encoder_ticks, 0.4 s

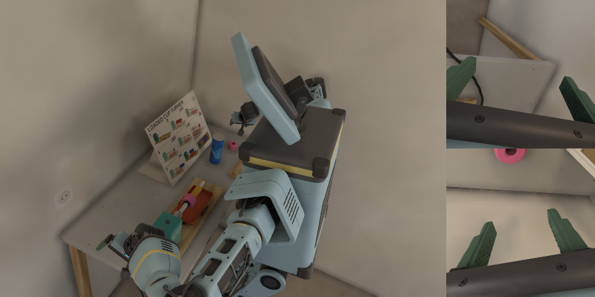R joints 84 91 -101 129 33 -80 -66, 334 -532 156, 33 -54 -77, 87 48 4, 68. L joints 64 89 -80 132 39 -53 -21, 380 399 149, 55 2 -83, 83 11 55, 110. Torso joints 505. Base. Camera -65 911 1135, 24 -76 -61, -90 -40 14
3004,3088,900,3521,2421,1142,1301,68,2776,3058,1140,3555,2495,1450,1806,110,505,0,0,2048

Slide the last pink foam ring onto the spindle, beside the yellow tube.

2949,2969,745,3513,2180,1055,1480,68,2775,3058,1138,3555,2493,1450,1807,110,506,0,0,2048
